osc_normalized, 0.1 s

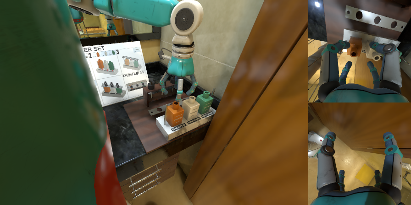R 236 -438 625, 56 -3 -83, -7 -100 -1, 126, tips 0 -73 123, 72 0 123, 0 72 123, -72 0 123. L 377 330 176, 2 1 -100, 60 80 2, 63, tips 0 39 123, 38 0 124, 0 -38 123, -38 0 123. Base. Head 58 38. Camera 121 73 407, 42 67 -62, 85 -53 0

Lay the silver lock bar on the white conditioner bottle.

[0.000, 0.000, 0.000, 0.000, 0.000, 0.000, -1.00, 0.000, 0.000, 0.000, 0.000, 0.000, 0.000, 0.000, 0.000, 0.000, 0.000, 0.000, 0.000, 0.062, 0.073, 0.001, -0.007, 0.009, 0.321, -0.08, 0.000, 0.000, 0.000, 0.000, 0.000, 0.000, 0.000, 0.000, 0.000, 0.000, 0.000, 0.000, 0.000, 0.000, 0.000, 0.000, 0.000]
